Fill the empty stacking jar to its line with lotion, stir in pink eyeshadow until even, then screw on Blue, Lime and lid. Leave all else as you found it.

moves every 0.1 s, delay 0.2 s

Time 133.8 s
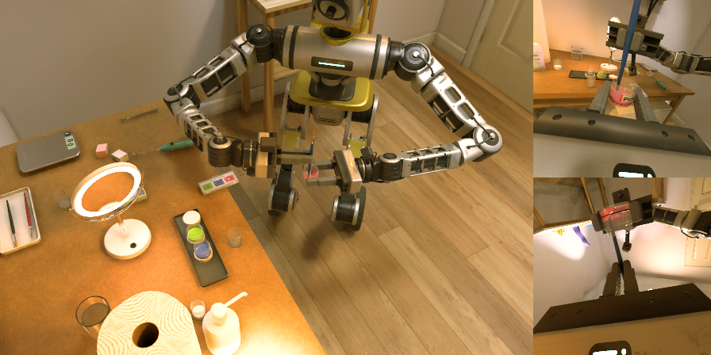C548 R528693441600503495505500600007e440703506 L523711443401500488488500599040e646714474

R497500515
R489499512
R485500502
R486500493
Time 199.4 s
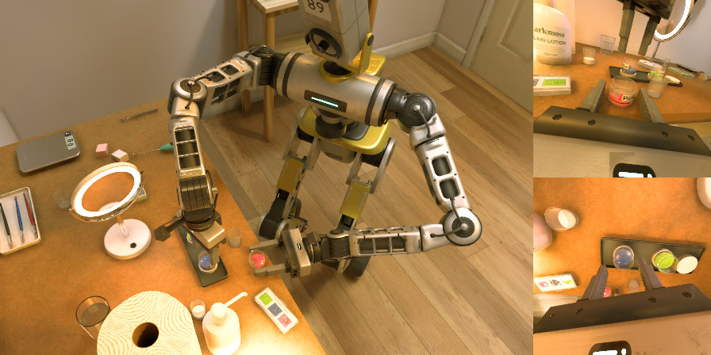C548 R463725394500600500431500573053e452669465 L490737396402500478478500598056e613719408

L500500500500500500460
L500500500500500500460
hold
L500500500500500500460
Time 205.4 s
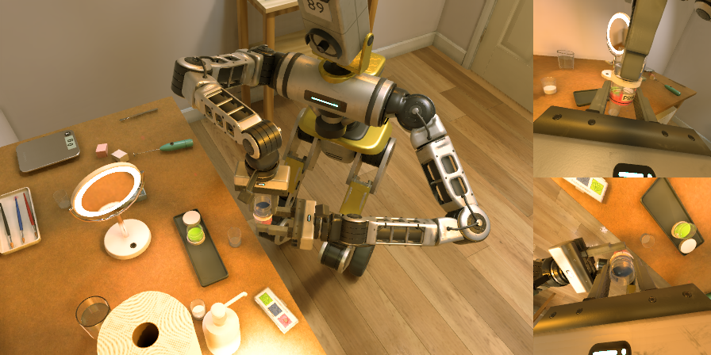C548 R497703409500600501401500515040e456656468 L494711409401499515515500599040e619721411

hold
R500500500500522500500
R500500500500544500500
R500499500500552500500e504489503
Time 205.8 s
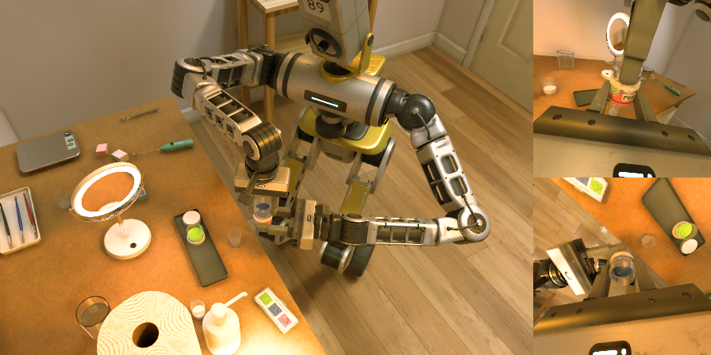C548 R496704409500600500404500528040e456655468 L494711409401500515515500599040e619721411

R501499500500553500500
R501499500500553500500 L500499500
R501500500500553500500
R501500500500553500500e504489504
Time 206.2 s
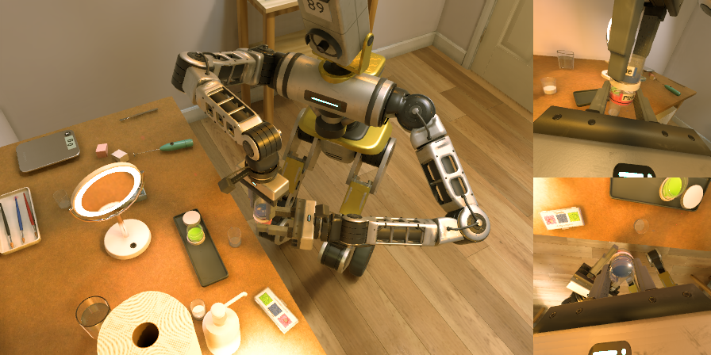C548 R496704409500600501452499588040e457651469 L494711409401499515515500599040e619721411

R501500500499552500500
R501500500499552500500
R500500499500553499500 L499500499
R500500499500553499500e507488504
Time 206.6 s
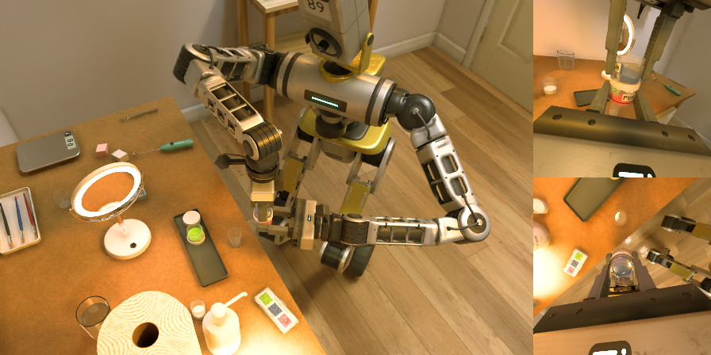C548 R497704409500600500530500596040e459647470 L494711409401499515515500599040e619721411

R500500500499553500500
R501499500499553500500
R501500500500552500500
R500500500500552500500
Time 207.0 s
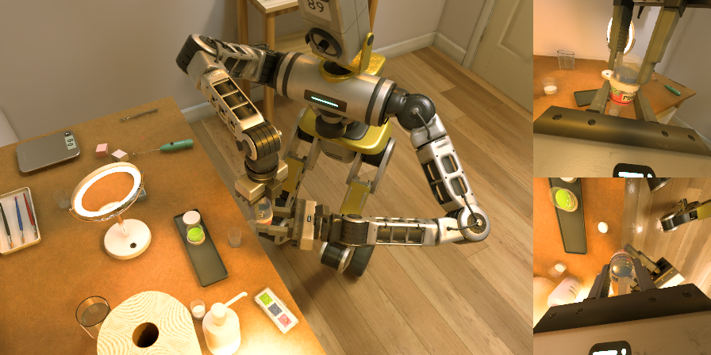C548 R496704409500600500589500545040e462642472 L494711409401499515515500599040e619721411

R500500500499553500500e511488505
R500499500499553500500 L499499501
R500499499500553500500
R500500499500553500500
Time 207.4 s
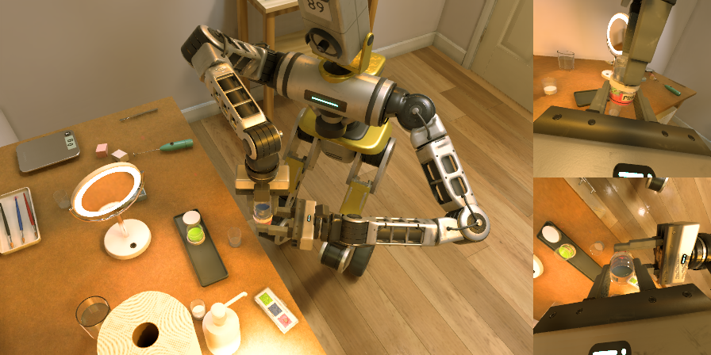C548 R496704409500600500597500477040e467637474 L493711409401500515515500599040e619721411

R500500499500553500500
R500500500499552500500e506494502
R500500500499552500500e501498501
R500500500500553500500e499500500
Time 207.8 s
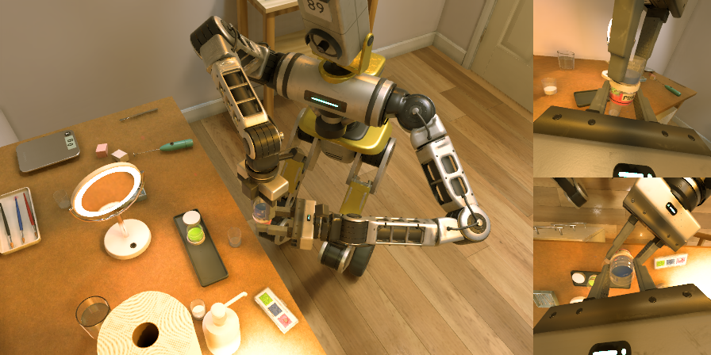C548 R497704409500600500551500414040e471634475 L493711409401500515515500599040e619721410

R500500499500550500500e501499500
R500500499500531500500
hold
hold
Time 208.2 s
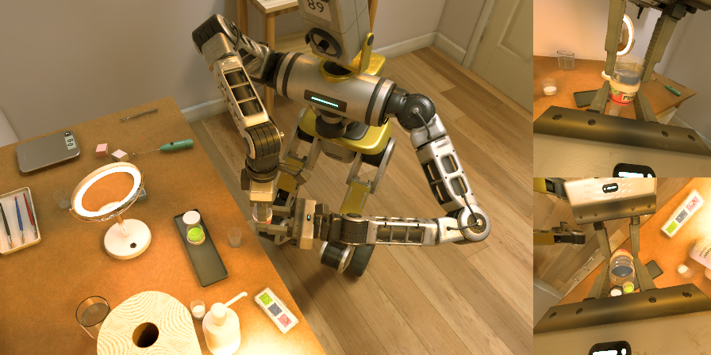C548 R497704409500600501478501402040e472634474 L493711409401499515515500599040e619721411

R500499500499500500500
hold
hold
R500500499500500500514
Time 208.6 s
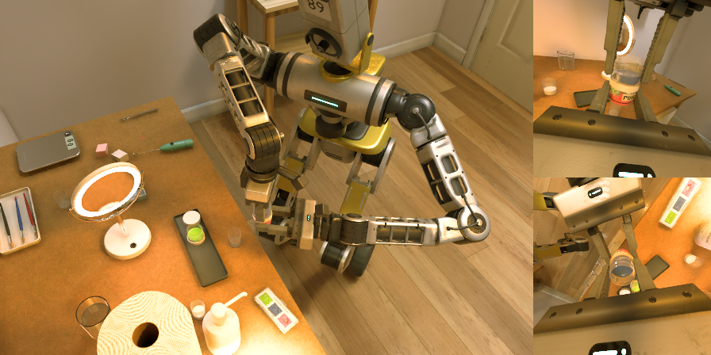C548 R497704409500600500477500403040e472634475 L493711409401499515515500599040e619721411

hold
hold
hold
R500500501499496500500
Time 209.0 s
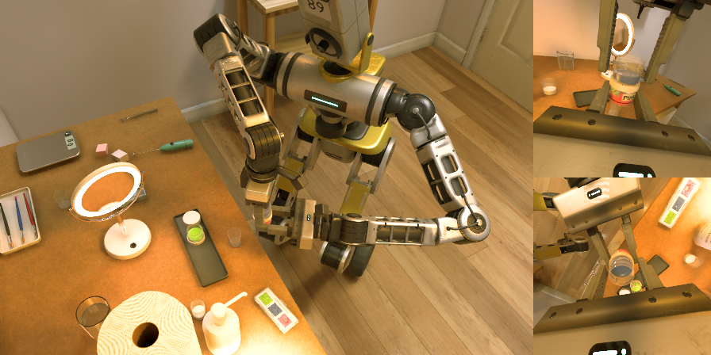C548 R497704409500600500477500403054e472634474 L493711409401499515515500599040e619721411

R500500501499477500500
R500500500500457500500
R500501500501448500500
R500500500500446500500
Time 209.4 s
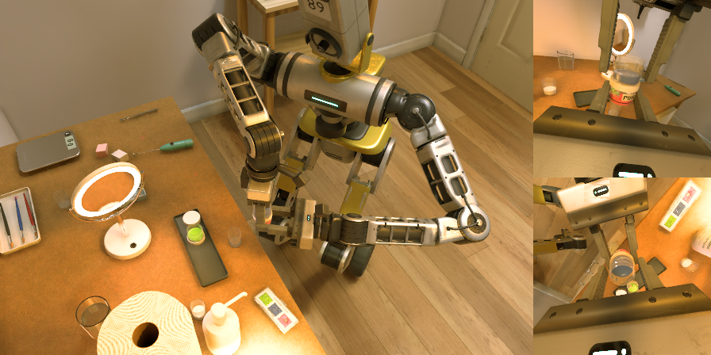C548 R497704409500600500511500401054e469635474 L493711409401499515515500599040e619721411

R500500500500445500500
R500500500500445500500
R500500500500446500500
R500500500500446500500e493509497
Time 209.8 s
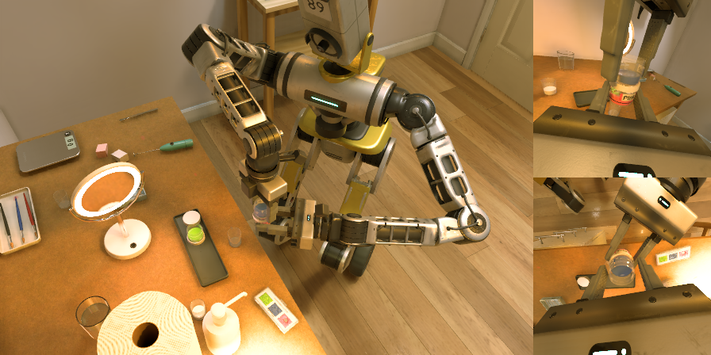C548 R497704409500600500574500433054e463641472 L493711409401499515515500599040e619721411

R500500500500446500500
R500500500500446500500 L501500500
R500501500500445500500
R500500500500445500500 L500500500
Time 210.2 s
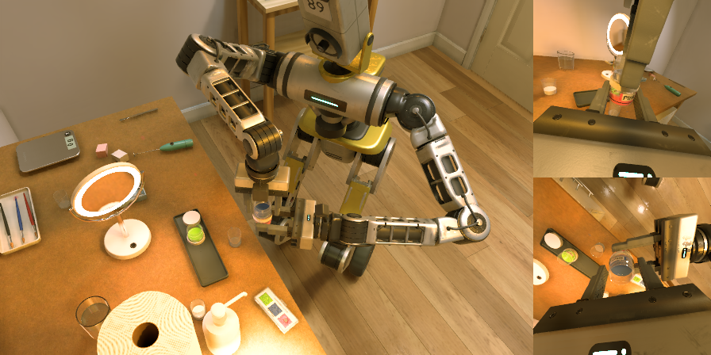C548 R497704409500600500600500508054e460646471 L493711409401499515515500599040e619721411

R500500500500446500500
R500500500500446500500e497508498
R500500500500446500500
R500500500500445500500
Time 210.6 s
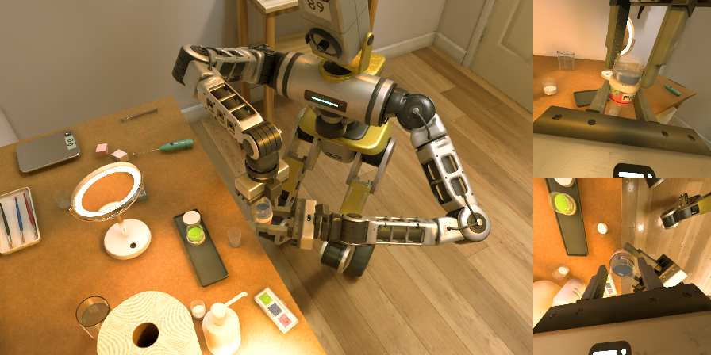C548 R497704409500600500561500579054e458650469 L493711409401499515515500599040e619721411

R500500500500445500500
R500500500500446500500
R500500500500446500500e498506497
R500500500500446500500
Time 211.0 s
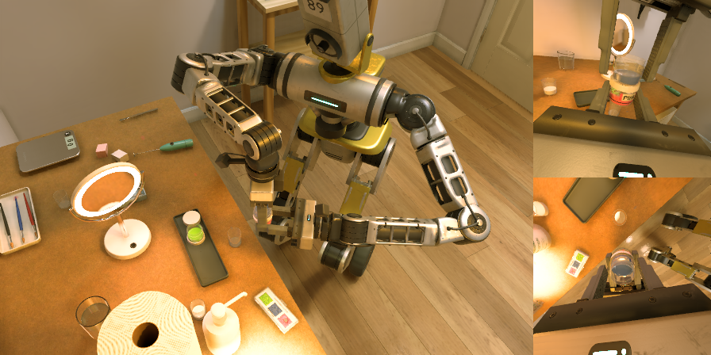C548 R497704409500600500483500599054e456655468 L493711409401499515515500599040e619721410

R501500500500445500500
R500501500500445500500
R500501500500446500500
R500500500500446500500
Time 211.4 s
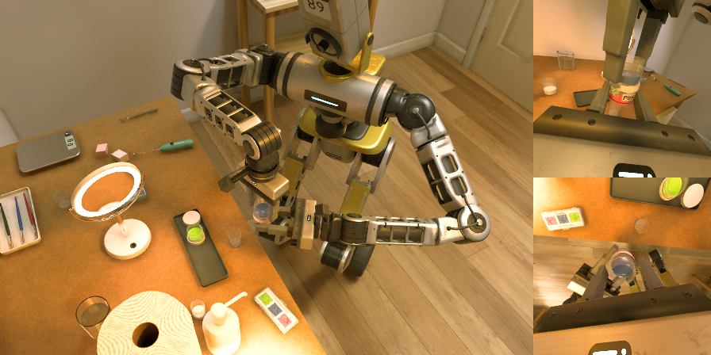C548 R497704409500600500411500545054e455658467 L494711409401499515515500599040e619721411

R500500500500446501500e501504498
R501500500500449501500
R500500500500468500500
R500500500500489500500
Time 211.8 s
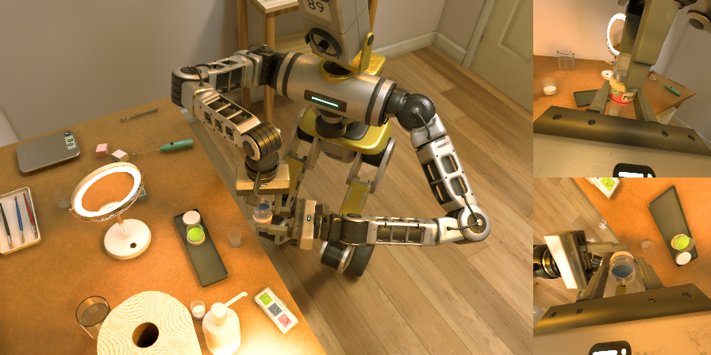C548 R497704409500600500403500476054e455661466 L493711409401499515515500599040e619721411

hold
R500500500500500500460
R500500500500500500460
R500500500500500500460
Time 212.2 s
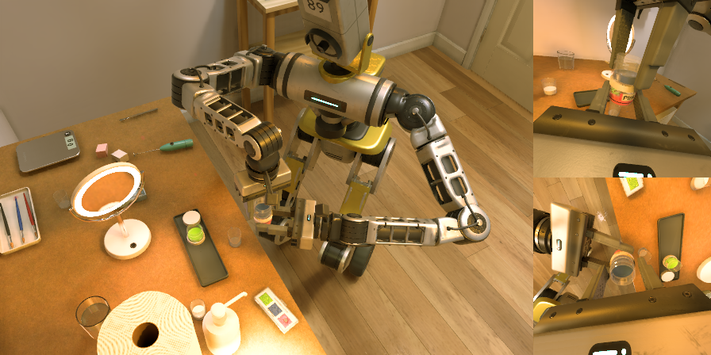C548 R497704409500600500409500458053e455661466 L494711409401499515515500599040e619721411

hold
R500500500500504500500
R500500500500523500500
R500500500500544500500
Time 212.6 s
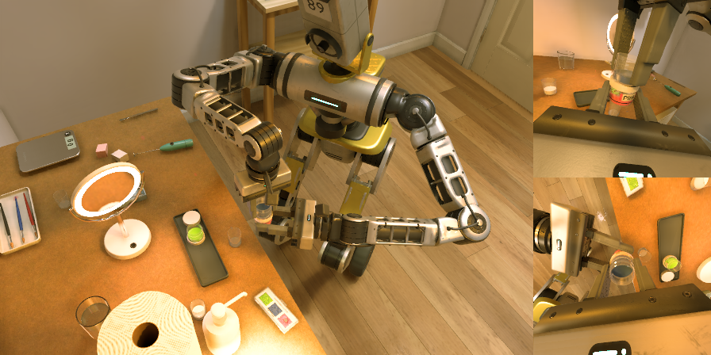C548 R497704409500600500409500459039e455661466 L494711409401499515515500599040e619721411

R500500500500553500500
R500500500500554499500e501491503
R500499500500554499500
R501499500500554500500 L500499500
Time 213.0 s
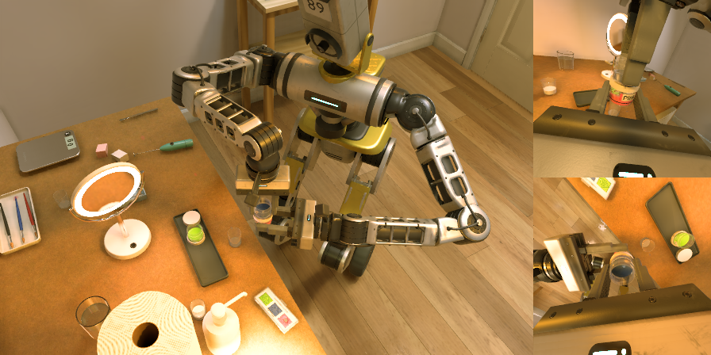C548 R496704409500600500405499531039e455659467 L494711409401500515515500599040e619721411

R501500500500554500500
R501500500500554499500
R500500500499555499500e501490504
R500499500499555499500
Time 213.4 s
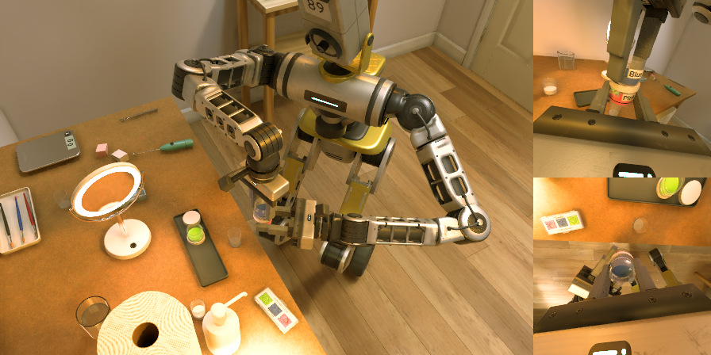C548 R496704409499600501458499591039e456656467 L494711409401500515515500599040e619721410

R501499500500554499500
R501500500500554499500
R501500500499554500500
R501499500499554500500e505488504 L499499500
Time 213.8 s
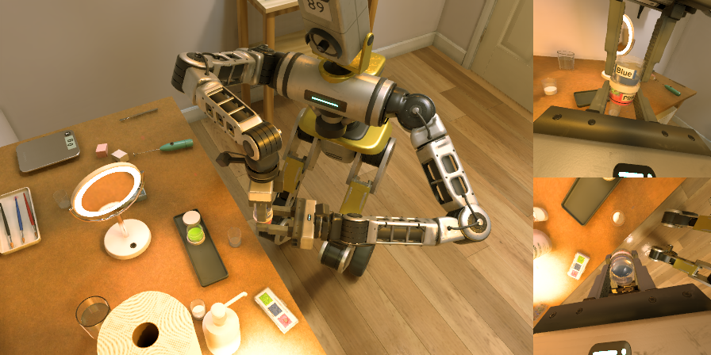C548 R496704409500600501529499596039e457652469 L494711409401500515515500599040e619721411

R500499499499555500500
R501500499499555500500
R500500499499554500500
R500500500500554500500e508487504 L500500501
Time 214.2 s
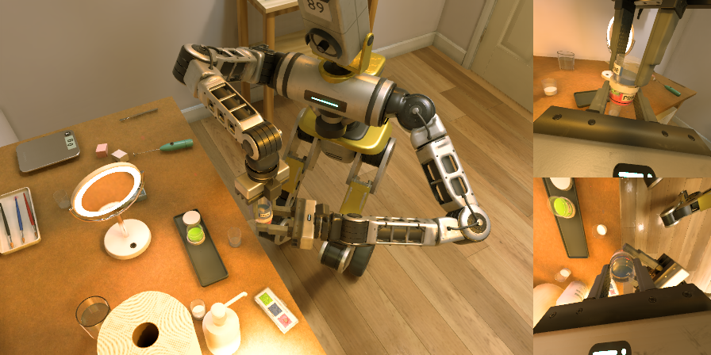C548 R496704409500600500590500544039e459647470 L494711409401499515515500599040e619721410

R500500500500554500500
R500499499499554500500
R500500499499554500500
R500500500499555500500
